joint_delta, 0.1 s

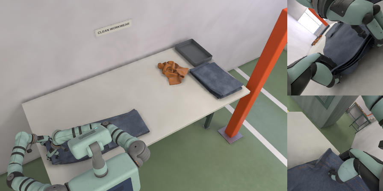R joints 87 8 -69 68 100 -72 4, 463 175 14, 0 -14 -99, 1 99 -14, 12, tips 13 31 102, 17 54 104, 3 56 104. L joints 67 49 -51 64 139 -84 -50, 587 182 14, 0 -14 -99, 0 99 -14, 11, tips 14 -34 101, 18 -55 104, 3 -58 104. Torso joints 194. Base. Camera -500 141 1554, 55 -36 -75, -52 -85 3

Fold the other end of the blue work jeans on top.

R498503498504498499502488t501509497i500492498m500497499 L500497498499496501501489t500492498i499508498m500504499 B500500500
